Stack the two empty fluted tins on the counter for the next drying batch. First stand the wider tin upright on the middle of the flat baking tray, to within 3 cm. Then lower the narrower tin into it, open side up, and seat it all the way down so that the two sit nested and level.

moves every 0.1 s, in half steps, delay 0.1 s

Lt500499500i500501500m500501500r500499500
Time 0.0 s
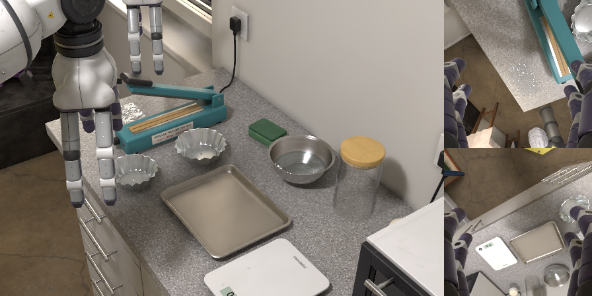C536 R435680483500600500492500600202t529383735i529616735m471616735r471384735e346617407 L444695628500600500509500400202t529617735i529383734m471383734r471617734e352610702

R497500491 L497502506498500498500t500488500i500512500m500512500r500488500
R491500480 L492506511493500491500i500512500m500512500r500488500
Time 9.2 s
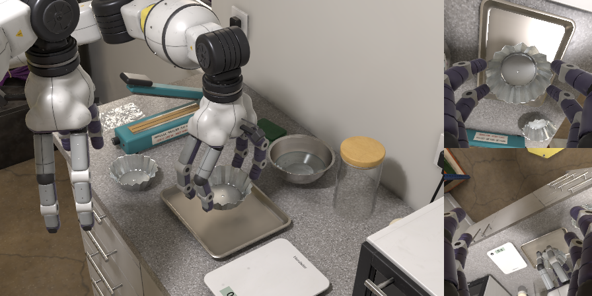C536 R427680467500600500492500600202t529383735i529616735m471616735r471384735e338617392 L496725516500600500429500430126t529577734i529426735m471425734r471576734e430664611

L500532500
L502538500
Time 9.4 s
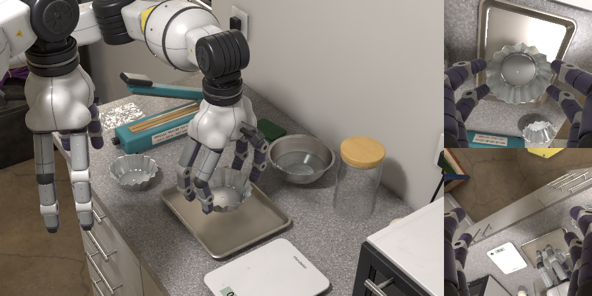C536 R427680467500600500492500600202t529383735i529616735m471616735r471384735e338617392 L496728516500600500429500430126t529577734i529426735m471425734r471576734e430666611

L502534500
L500526500
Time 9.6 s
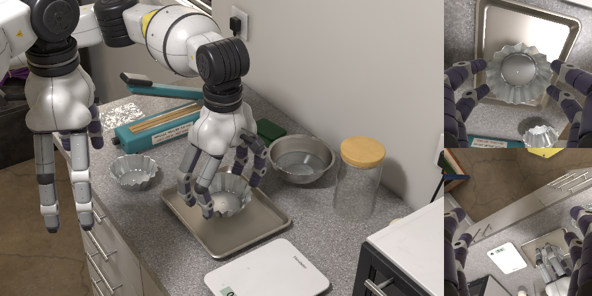C536 R427680467500600500492500600202t529383735i529616735m471616735r471384735e338617392 L496732516500600500429500430126t529577734i529426735m471425734r471576734e430668612

L500516500
L500510500t500497500i500505500m500506500r500493500
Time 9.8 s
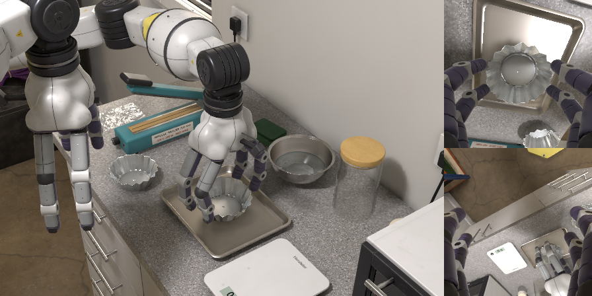C536 R427680467500600500492500600202t529383735i529616735m471616735r471384735e338617392 L496734516500600500429500430126t529577734i529426735m471425734r471576734e431669612

L500506500t500499500i500502500m500502500r500498500
L500504500t500501500i500499500m500499500r500501500
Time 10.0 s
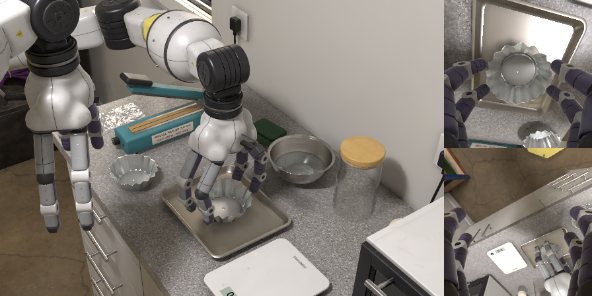C536 R427680467500600500492500600202t529383735i529616735m471616735r471384735e338617392 L496735516500600500429500430126t529577734i529426735m471425734r471577734e431669612

L500502500t500503500i500497500m500497500r500503500
Lt500505500i500495500m500495500r500505500
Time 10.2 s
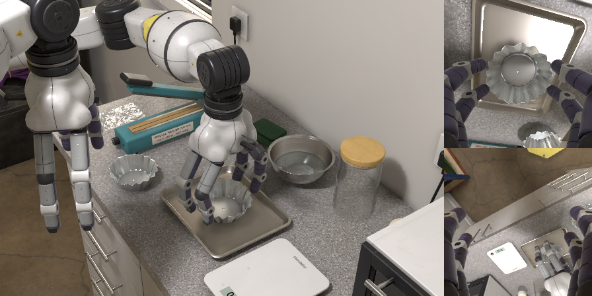C536 R427680467500600500492500600202t529383735i529616735m471616735r471384735e338617392 L496735516500600500429500430129t529578734i529424735m471424734r471578734e431669612

Lt500509500i500489500m500490500r500509500
Lt500506500i500491500r500506500
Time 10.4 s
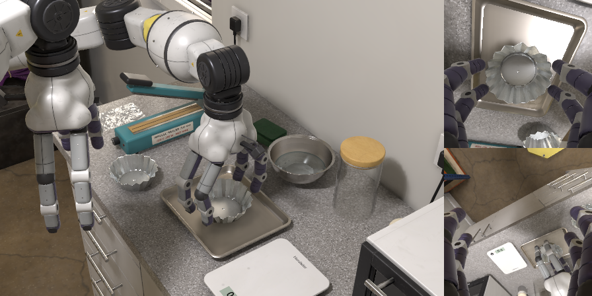C536 R427680467500600500492500600202t529383735i529616735m471616735r471384735e338617392 L496735516500600500429500430137t529582734i529420735m471420735r471582734e431669613

Lt500503500i500495500m500495500r500503500
L496488501
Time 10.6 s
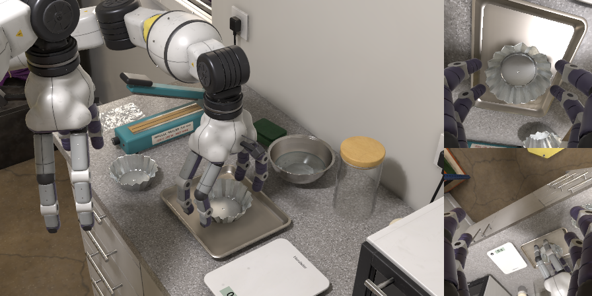C536 R427680467500600500492500600202t529383735i529616735m471616735r471384735e338617392 L496735516500600500429500430145t529586734i529415735m471415735r471585734e431669613

L491474503
L474456514
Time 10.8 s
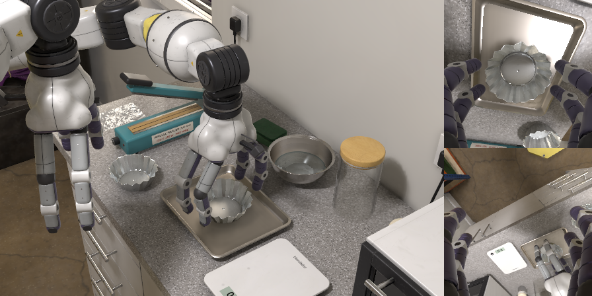C536 R427680467500600500492500600202t529383735i529616735m471616735r471384735e338617392 L496733516500600500429500430145t529585734i529415735m471415735r471585734e431668613

L450444525t500493500i500503500m500504500r500496500
L426444537i500505500m500505500r500495500
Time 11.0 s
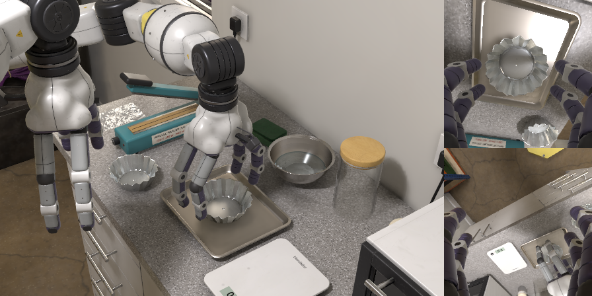C536 R427680467500600500492500600202t529383735i529616735m471616735r471384735e338617392 L491727519501600500429500430143t529584734i529415735m471415735r471585734e430665618

L410452545m500505500r500495500
L403464550i500505500m500504500r500496500e487480583
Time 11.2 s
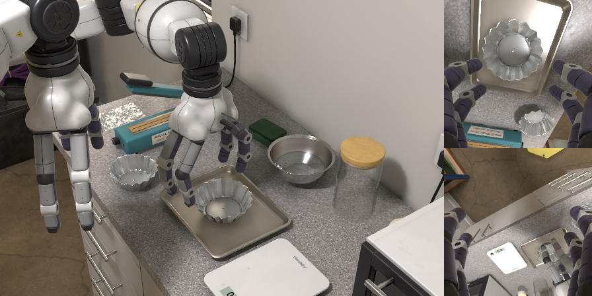C536 R427680467500600500492500600202t529383735i529616735m471616735r471384735e338617392 L482722523502600500429502430135t529579734i529419735m471419734r471581734e429663627

L401472550t500501500m500504500r500496500
L397478551t500502500m500502500r500498500
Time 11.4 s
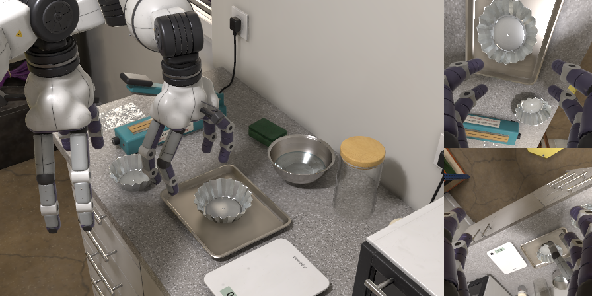C536 R427680467500600500492500600202t529383735i529616735m471616735r471384735e338617392 L472719528503600500429502430132t529579734i529421735m471421734r471579734e427661636

L395484551t500501500i500503500m500503500r500497500
L399492552t500496500i500508500m500507500r500493500
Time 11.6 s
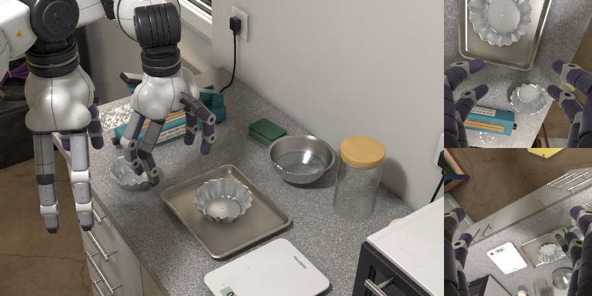C536 R427680467500600500492500600202t529383735i529616735m471616735r471384735e338617392 L460717534504600499429502430133t529580734i529422735m471422734r471578734e426660645

L403498550t500498500i500500501m500499500r500501500e483496560
L415504544i500498500m500498500r500502500
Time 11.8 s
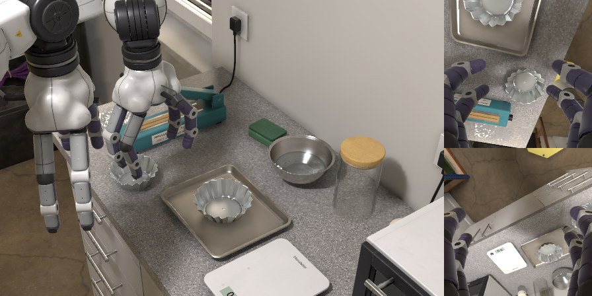C536 R427680467500600500492500600202t529383735i529616735m471616735r471384735e338617392 L450717539503600499429502430126t529577734i529426735m471426734r471574734e424660652

L428508534
L452516523
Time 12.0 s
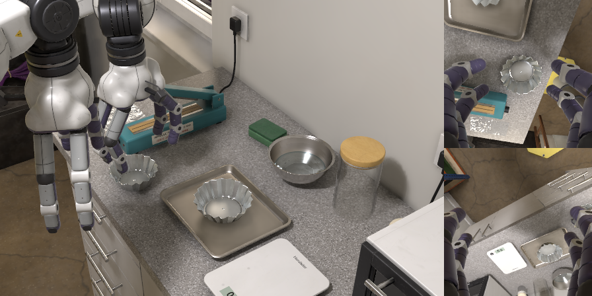C536 R427680467500600500492500600202t529383735i529616735m471616735r471384735e338617392 L442717543503600499429502430130t529578735i529423735m471422734r471578734e422660657

L476518513
L491514505
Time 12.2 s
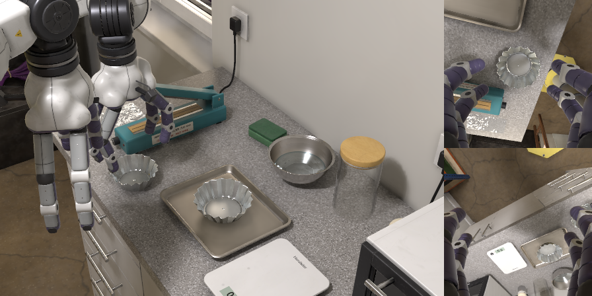C536 R427680467500600500492500600202t529383735i529616735m471616735r471384735e338617392 L439719544502600499429501430131t529578735i529422735m471422734r471578734e422661659

hold
L498500500
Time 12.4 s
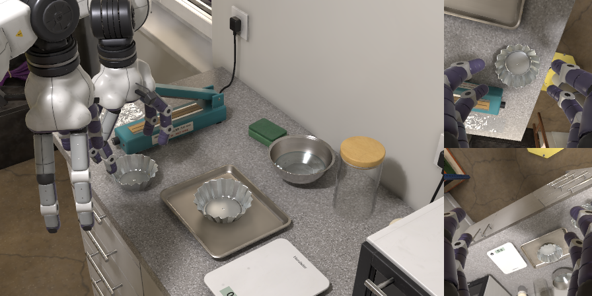C536 R427680467500600500492500600202t529383735i529616735m471616735r471384735e338617392 L439720545501600500429500430131t529578735i529422735m471422734r471578734e422662659

hold
L500500500
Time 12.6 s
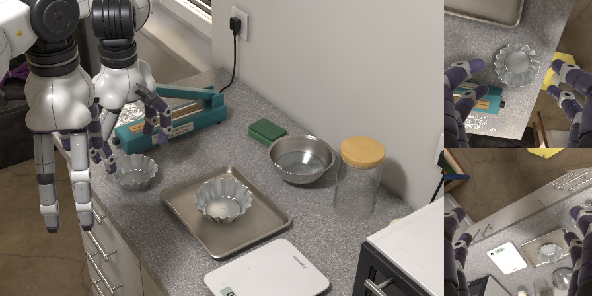C536 R427680467500600500492500600202t529383735i529616735m471616735r471384735e338617392 L439720545500600500429500430131t529578735i529422735m471422734r471578734e422662659

L502508500
L502518500
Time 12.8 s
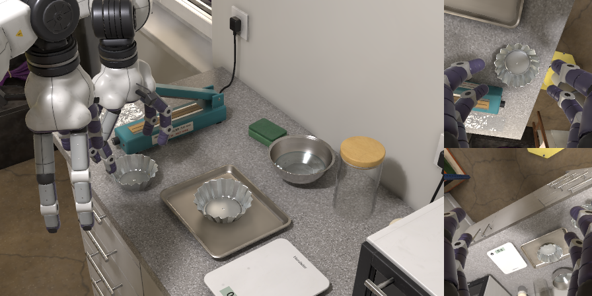C536 R427680467500600500492500600202t529383735i529616735m471616735r471384735e338617392 L439720545500600500429500430131t529578735i529422735m471422734r471578734e422662659

L502532500
L502544502
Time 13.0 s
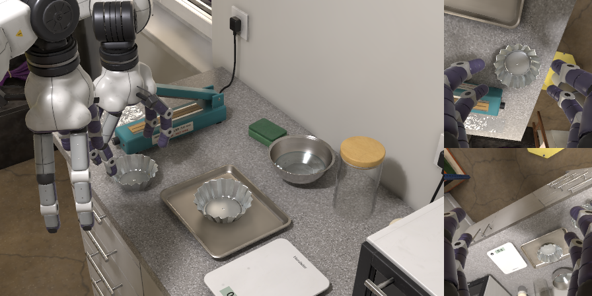C536 R427680467500600500492500600202t529383735i529616735m471616735r471384735e338617392 L439723545500600500429500430131t529578735i529422735m471422734r471578734e422664659

L500550502
L500544502
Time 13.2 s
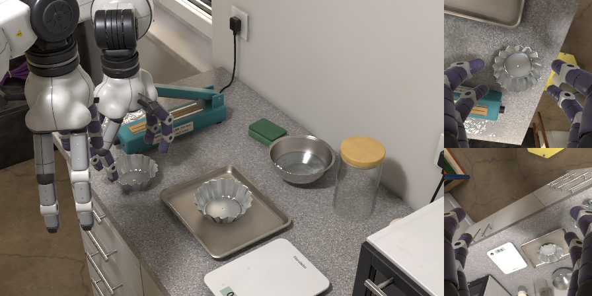C536 R427680467500600500492500600202t529383735i529616735m471616735r471384735e338617392 L439729545500600500429500430131t529578735i529422735m471422734r471578734e423666659

L500536500
L500528500t500496500i500503500m500504500r500496500
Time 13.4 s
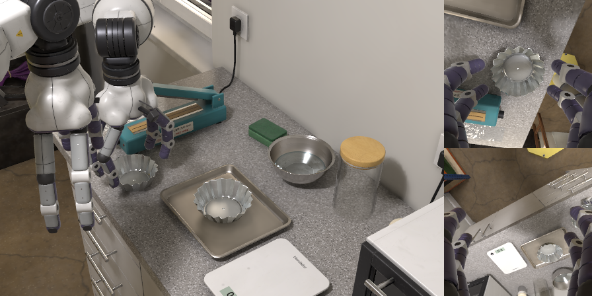C536 R427680467500600500492500600202t529383735i529616735m471616735r471384735e338617392 L439733545500600500429500430131t529578735i529422735m471422734r471578734e423668660

L500520500t500488500i500512500m500512500r500488500
L500512500t500488500m500512500r500488500
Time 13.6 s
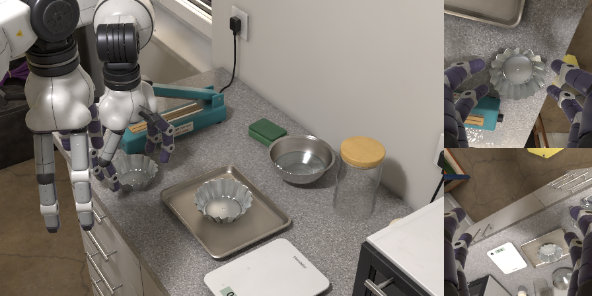C536 R427680467500600500492500600202t529383735i529616735m471616735r471384735e338617392 L439735545500600500429500430123t529574735i529425735m471426734r471574734e423670660

L500506500t500490500i500512500m500511500r500489500e497494506
Lt500501500i500505500m500501500r500499500e497492504
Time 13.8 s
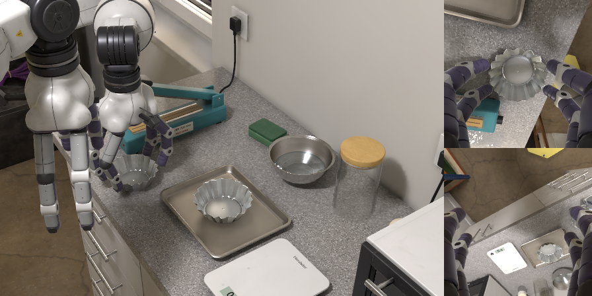C536 R427680467500600500492500600202t529383735i529616735m471616735r471384735e338617392 L439736545500600500429500430109t529567735i529432735m471432734r471568734e423669660

Lt500499500i500502500m500503500r500497500
Lt500496500i500506500m500507500r500493500
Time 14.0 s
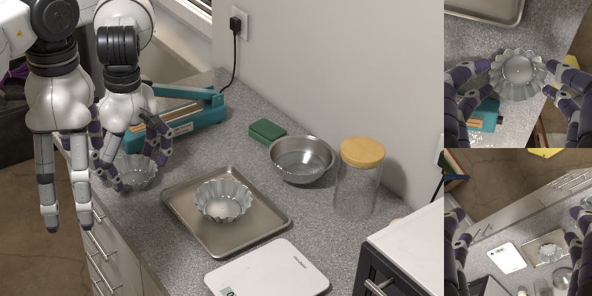C536 R427680467500600500492500600202t529383735i529616735m471616735r471384735e338617392 L439736545500600500429500430110t529568735i529433735m471432734r471568734e423669660

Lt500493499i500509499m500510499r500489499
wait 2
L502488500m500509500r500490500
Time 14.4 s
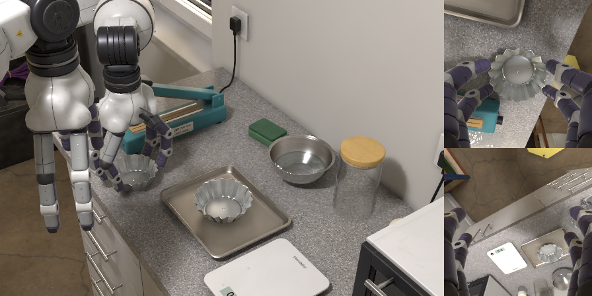C536 R427680467500600500492500600202t529383735i529616735m471616735r471384735e338617392 L439736545500600500429500430107t530566734i529434734m471433734r471567734e423669661

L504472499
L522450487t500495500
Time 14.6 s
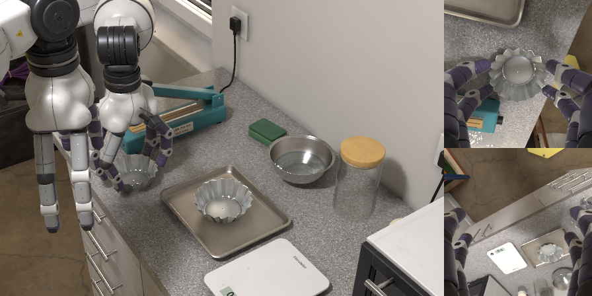C536 R427680467500600500492500600202t529383735i529616735m471616735r471384735e338617392 L440734545500600500429500430107t530566734i529434734m471433734r471567734e423668660

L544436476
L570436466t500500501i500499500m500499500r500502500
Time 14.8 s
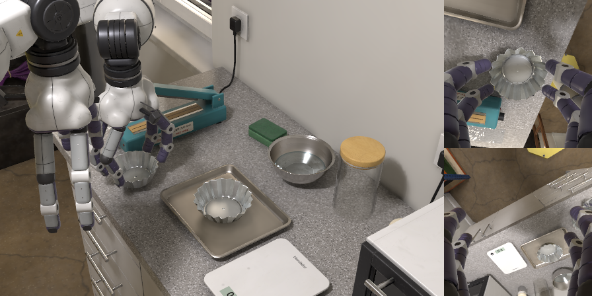C536 R427680467500600500492500600202t529383735i529616735m471616735r471384735e338617392 L442728543500600499429500430097t530562734i529440734m471440734r471559734e423665657

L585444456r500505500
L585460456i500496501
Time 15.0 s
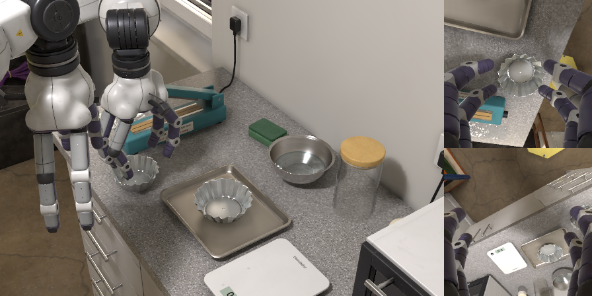C536 R427680467500600500492500600202t529383735i529616735m471616735r471384735e338617392 L450722540499600500429499430097t530563735i529440734m471440734r471560734e425663650

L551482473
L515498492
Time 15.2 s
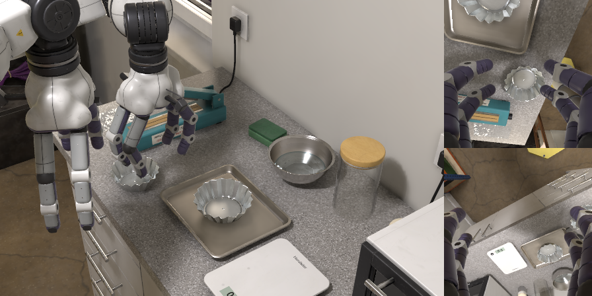C536 R427680467500600500492500600202t529383735i529616735m471616735r471384735e338617392 L458718535497600500429498430101t530563735i529437734m471437734r471563734e426662644

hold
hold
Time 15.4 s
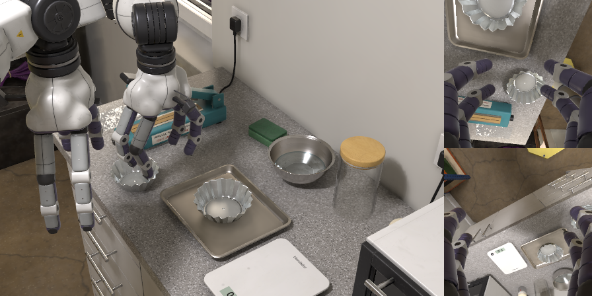C536 R427680467500600500492500600202t529383735i529616735m471616735r471384735e339617392 L459718535498600500429499430101t530563735i529437735m471437734r471563734e426662644

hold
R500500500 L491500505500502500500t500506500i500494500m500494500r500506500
